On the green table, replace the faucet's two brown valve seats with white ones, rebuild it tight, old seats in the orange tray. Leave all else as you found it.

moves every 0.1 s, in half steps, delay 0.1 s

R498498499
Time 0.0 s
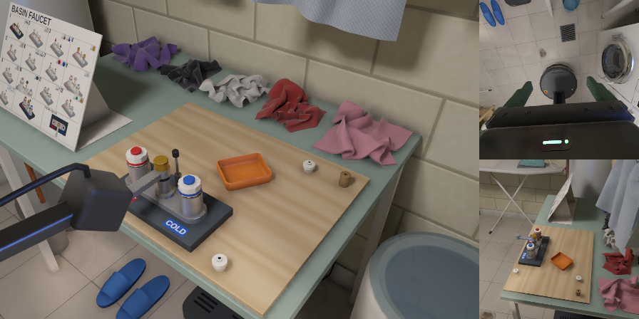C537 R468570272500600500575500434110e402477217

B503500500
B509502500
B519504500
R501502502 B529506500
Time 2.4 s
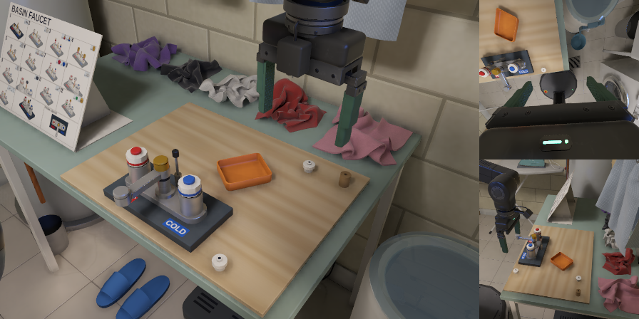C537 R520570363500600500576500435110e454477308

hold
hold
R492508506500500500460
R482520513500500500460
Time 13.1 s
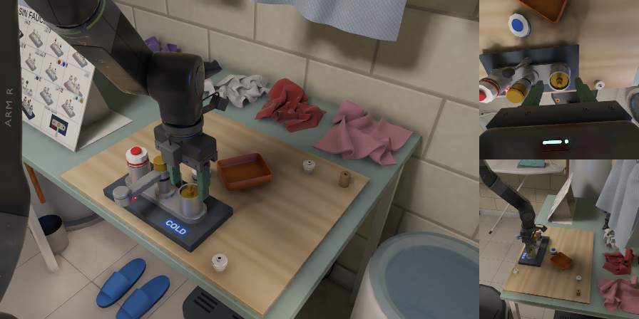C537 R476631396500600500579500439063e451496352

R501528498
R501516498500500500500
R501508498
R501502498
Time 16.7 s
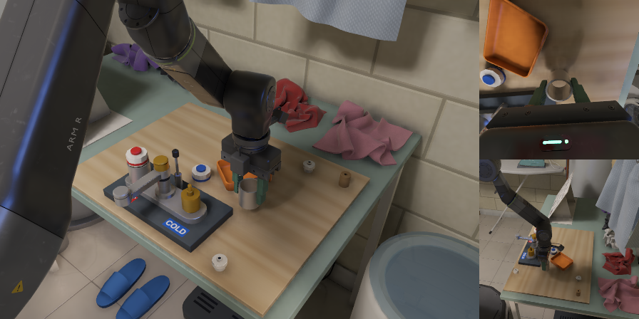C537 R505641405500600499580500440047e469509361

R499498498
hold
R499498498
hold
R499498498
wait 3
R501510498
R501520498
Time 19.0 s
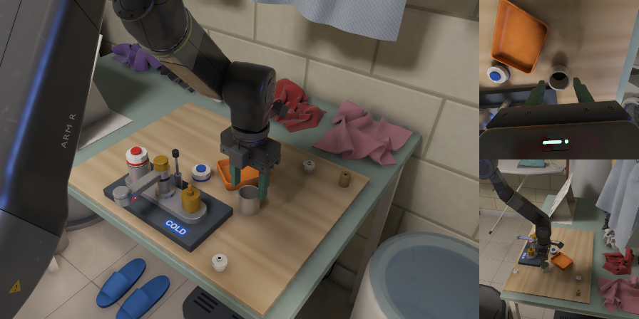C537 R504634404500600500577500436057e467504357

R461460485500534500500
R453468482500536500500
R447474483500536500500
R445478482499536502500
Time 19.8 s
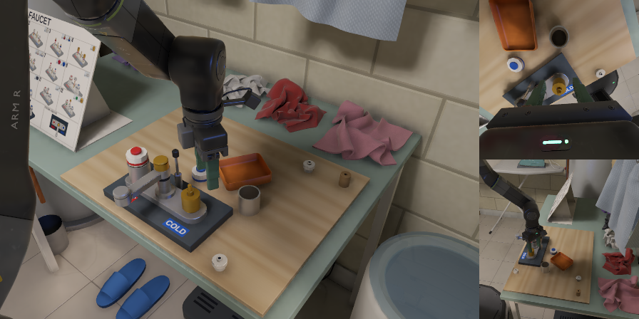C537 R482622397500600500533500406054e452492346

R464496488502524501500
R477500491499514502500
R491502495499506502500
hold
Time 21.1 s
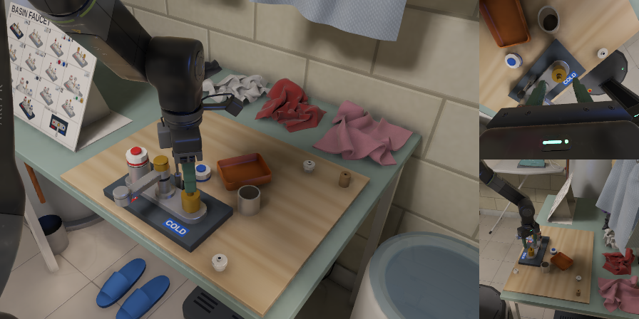C537 R476622395500600500521501402054e449491345

R501522498500504500500
R500540500500506500500
R502550501500508500500
R502548499500508500500
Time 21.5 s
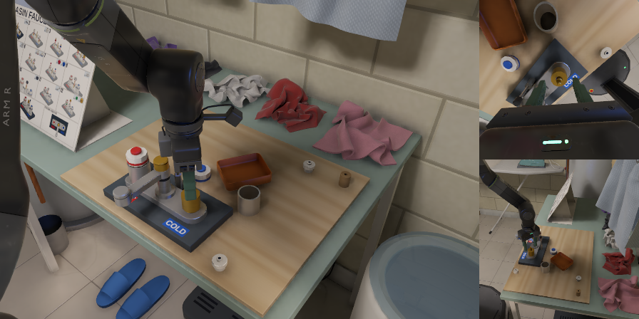C537 R476630396500600500517500401054e451495350

R501540498500506500500
R501530498
R501518498
R501508498
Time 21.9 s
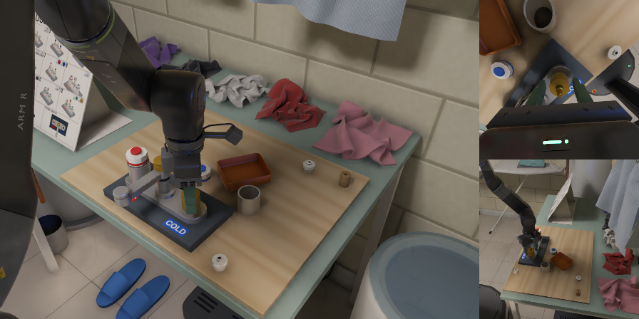C537 R476637396500600500514500401054e452499355

hold
hold
R501498498500500500468
hold
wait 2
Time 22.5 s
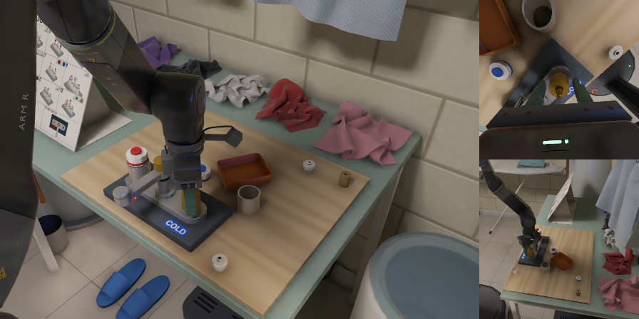C537 R476637396500600500514500401046e452499355

hold
hold
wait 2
R502500499500454500500
R502500499500408500500
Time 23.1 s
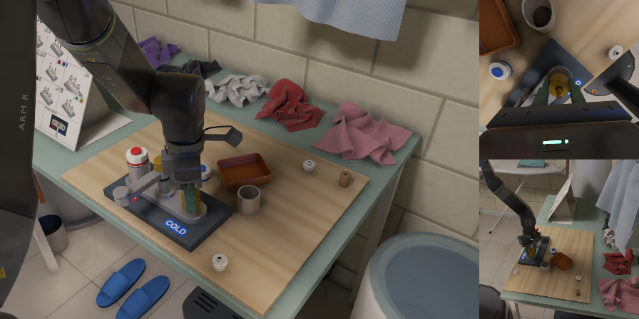C537 R476637395500600500518500402037e452499355

R502500499502392501500
R502500501502390501500
R500500500500390500500
R500500500500390500500
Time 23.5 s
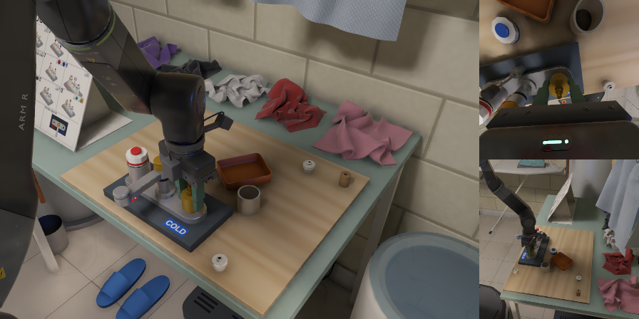C537 R476637395500600500584500445037e452499355

R500500500500390500500
R500500500500390500500
R500500500500388500500
R500500500500388500500
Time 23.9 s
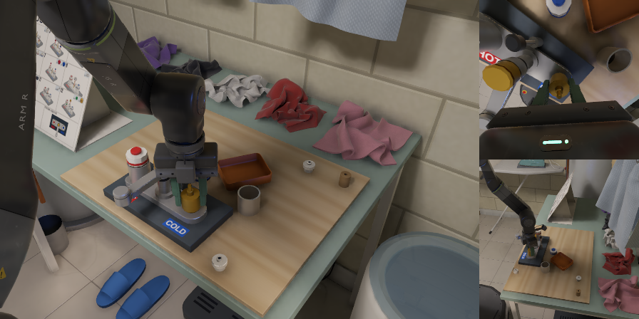C537 R476637395500600500597500525037e452499355

R500500500500390500500
R500500500500390500500
R500500500500390500500
R500500500500390500500
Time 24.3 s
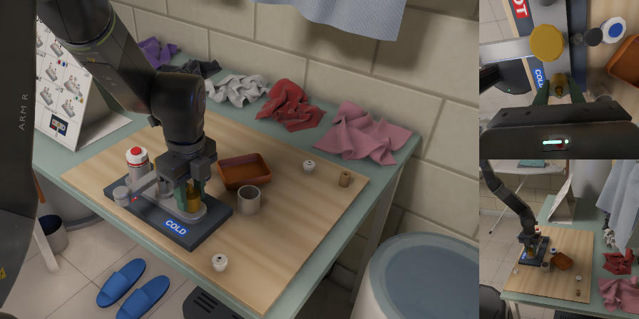C537 R476637395500600500537500593037e452499355

R501500498500390500500
R501500498500390500500
R501500498500390500500
R501500498500390500500
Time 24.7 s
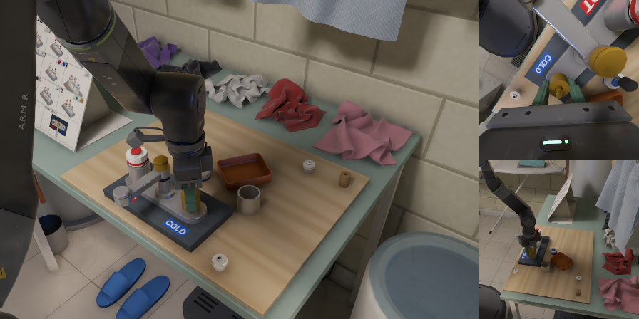C537 R476637396500600500466500594037e452499355

R501500498500390500500
R501500498500396500510
R501500498500436500509
R501500498500478500500
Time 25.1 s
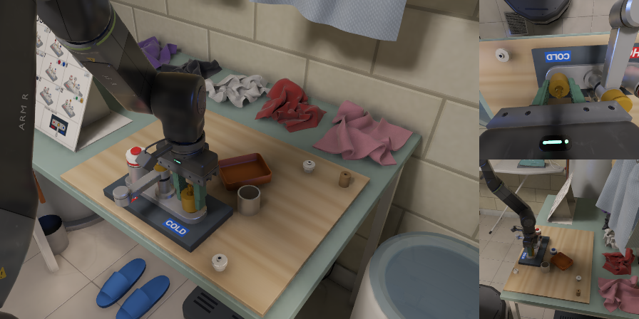C537 R476637396500600500410500544037e452499355

hold
R501498498500508500500
R501498498500546500500
R501498498500586500500
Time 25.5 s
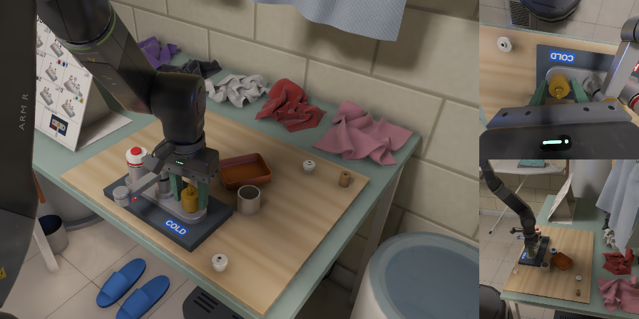C537 R476637395500600500412500547046e452499355

R501500498500606500500
R501500498500608500500
R501500498500608500500
R501500498500610500500
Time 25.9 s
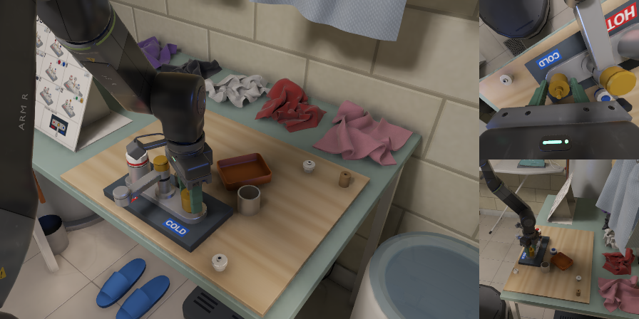C537 R476637395500600500470500595046e452499355

R501498498500610500500
R502498499500608500500
R502500501500608500500
R500500500500608500500
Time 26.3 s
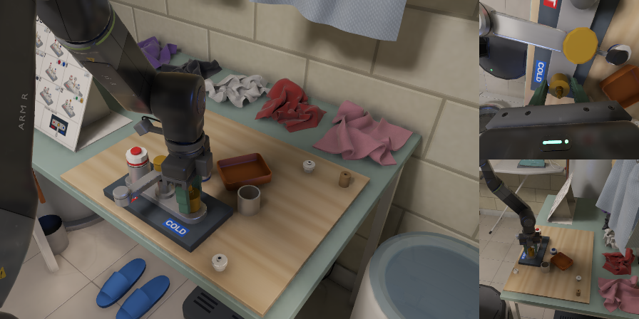C537 R476637395500600500550500587046e452499355

R501500498500608500500
R501498498500610500500
R501498498500610500500
R501498498500608500500
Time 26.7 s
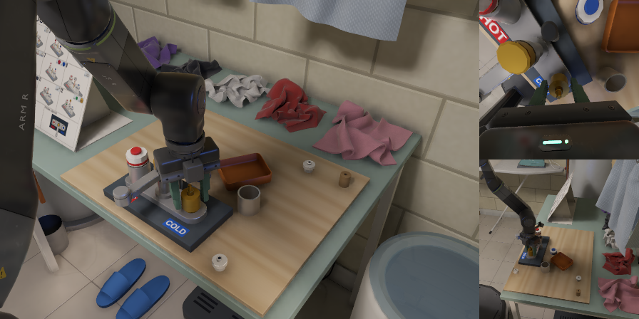C537 R476637396500600500597500522046e451499355

R501500498502608501500
R501500498502608501500
R501500498500608500500
R502500499500610500500
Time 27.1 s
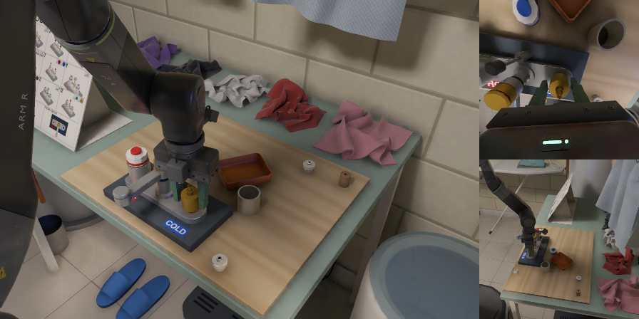C537 R476637395500600500583500444046e451499355

R501500498500610500500
R501498498500608500500
R501498498502608501500
R502500499502608501500
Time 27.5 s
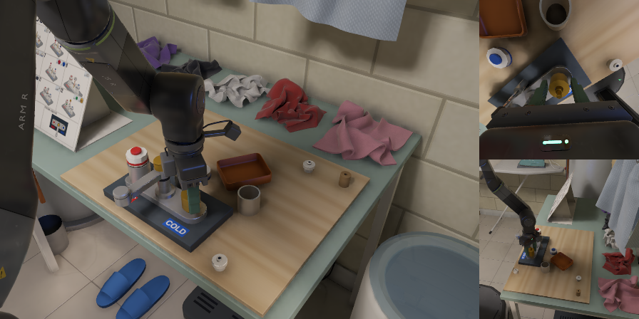C537 R476637396500600500515500401046e451499355

R501500498500608500500
R501500498500608500500
R501498498500610500500
R501498498500610500500
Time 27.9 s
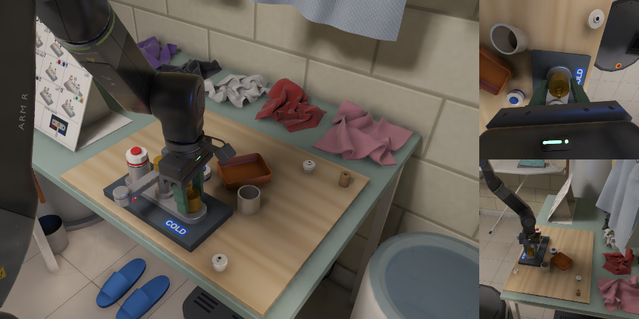C537 R476637395500600500438500421046e451499355

R500498500502608501500
R501500498502600501500
R501500498500564500500
hold
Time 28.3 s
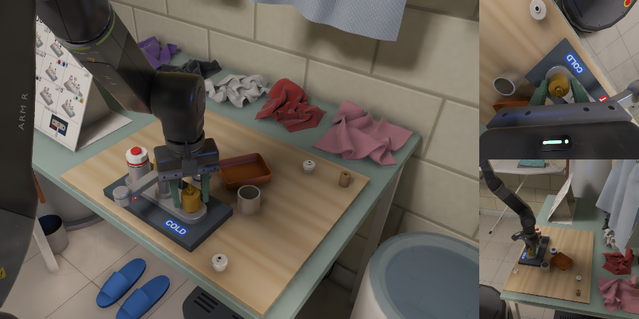C537 R476637395500600500401500486046e452499355

hold
R502500499500500500476
hold
hold
R501498498
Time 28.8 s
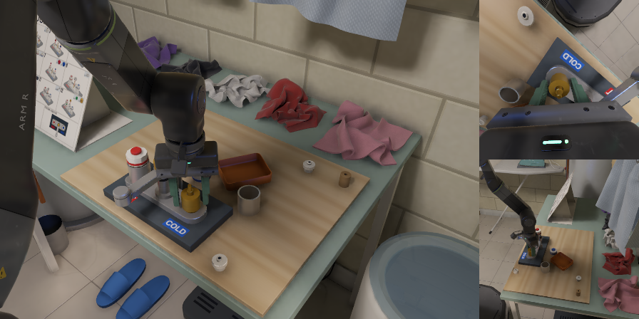C537 R476637396500600500401500490046e452499355

hold
hold
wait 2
R501498498500454500500
R501498498500408500500
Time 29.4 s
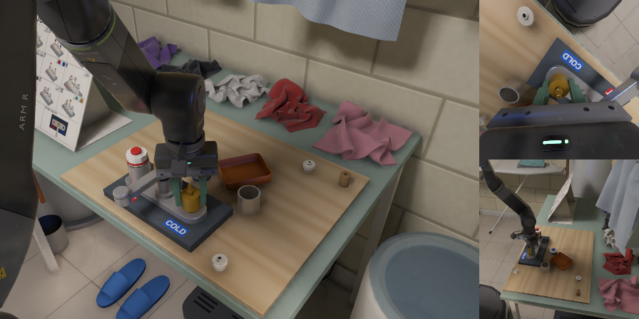C537 R476637396500600500401500486037e451499355

R501498498500392500500
R501498498500392500500
R501498498500390500500
R502498499500390500500
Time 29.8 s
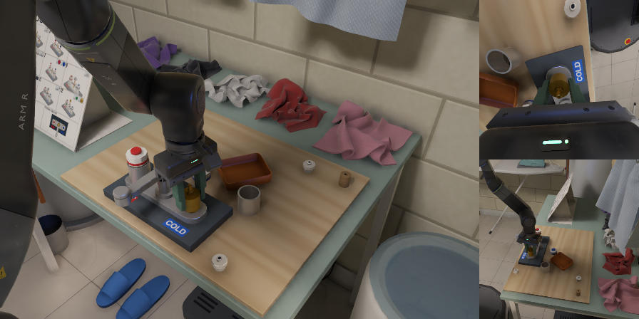C537 R476637396500600500442500418037e451499355

R502498499500392500500
R502498499500392500500
R502498499500390500500
R502498499500390500500
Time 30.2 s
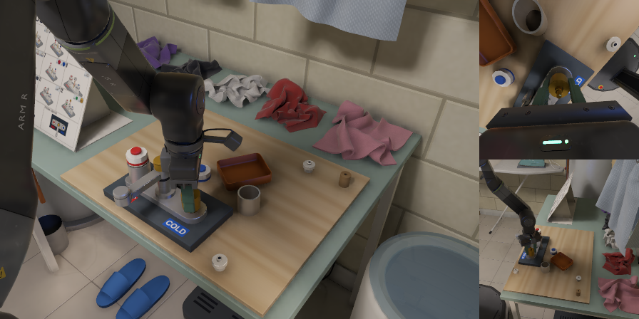C537 R476637395500600500521500402037e451499355

R502498499500392500500
R502498499500392500500
R502498501500390500500
R500498500500390500500
